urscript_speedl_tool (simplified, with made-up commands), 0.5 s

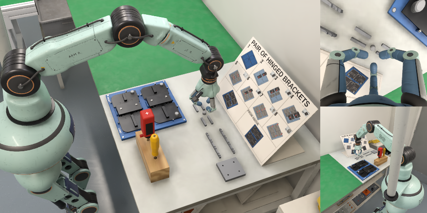R 182 1082 984, 0 100 0, -38 0 93, 28, tips 0 -22 133, 19 11 132, -19 11 132. Base. Camera 1927, 0 74 67, 100 1 0

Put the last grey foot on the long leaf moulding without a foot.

speedl(in_tool([0.005, -0.006, 0.040, 0.00, 0.00, -0.02]), a=5)
rq_move(205)
set_thumb([0.000, 0.000, 0.000])
set_index([0.000, 0.000, 0.000])
set_middle([0.000, 0.000, 0.000])
set_base([0.000, 0.000, 0.000])
